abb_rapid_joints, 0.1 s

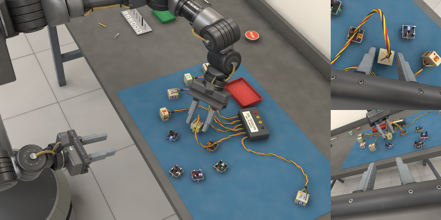R joints 69 -8 -86 81 -19 -1 -108, 444 326 83, -5 96 -26, 100 3 -7, 43. L joints 118 81 -128 74 -68 37 -154, 446 611 28, 26 -47 -84, -87 -49 1, 43. Torso joints 652. Camera 1160 91 1061, -58 33 -75, 46 89 4
T_ROB_R: MoveAbsJ [69.1,-7.6,-85.7,80.6,-19.4,-0.9,-107.8], vmax, fine, tool0;
T_ROB_R: g_MoveTo 42.7;
T_ROB_L: MoveAbsJ [118.2,80.8,-127.7,73.6,-68.3,36.8,-153.7], vmax, fine, tool0;
T_ROB_L: g_MoveTo 43.5;
Set_torso [652.3];

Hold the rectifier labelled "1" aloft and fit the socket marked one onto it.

T_ROB_R: MoveAbsJ [68.7,-7.4,-86.0,77.1,-15.6,-2.9,-111.5], vmax, fine, tool0;
T_ROB_L: MoveAbsJ [122.4,82.8,-126.9,69.7,-74.9,36.2,-157.2], vmax, fine, tool0;
